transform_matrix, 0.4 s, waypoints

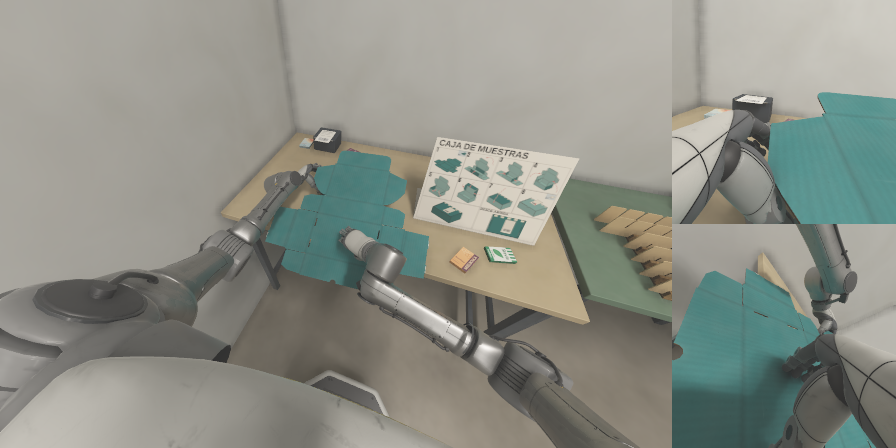R 555 108 797, 43 -1 -90, 43 88 19, 101, tips 9 -8 133, 25 109 135, 6 109 135, -11 109 131. L 839 336 819, 42 -62 -67, -91 -32 -27, 104, tips 9 10 133, 25 -112 135, 7 -113 135, -11 -113 131. Base. Camera 127 28 1438, 61 22 -76, 33 -94 0
right matrix: -0.796 0.430 0.426 0.555 0.472 0.881 -0.008 0.108 -0.379 0.195 -0.905 0.797; gripper: 0.101; thumb: 0.009 -0.008 0.133; index: 0.025 0.109 0.135; middle: 0.006 0.109 0.135; ring: -0.011 0.109 0.131
left matrix: 0.045 -0.908 0.417 0.839 -0.718 -0.319 -0.618 0.336 0.694 -0.272 -0.666 0.819; gripper: 0.104; thumb: 0.009 0.010 0.133; index: 0.025 -0.112 0.135; middle: 0.007 -0.113 0.135; ring: -0.011 -0.113 0.131
base: 0.000 0.000 0.000

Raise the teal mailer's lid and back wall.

right matrix: -0.805 0.437 0.401 0.557 0.476 0.879 -0.002 0.107 -0.353 0.190 -0.916 0.792; gripper: 0.085; thumb: 0.010 -0.003 0.135; index: 0.025 0.109 0.136; middle: 0.007 0.109 0.136
left matrix: 0.036 -0.905 0.424 0.842 -0.548 -0.373 -0.749 0.292 0.835 -0.205 -0.510 0.816; gripper: 0.103; thumb: 0.008 0.010 0.133; index: 0.025 -0.113 0.135
base: -0.001 0.000 0.000
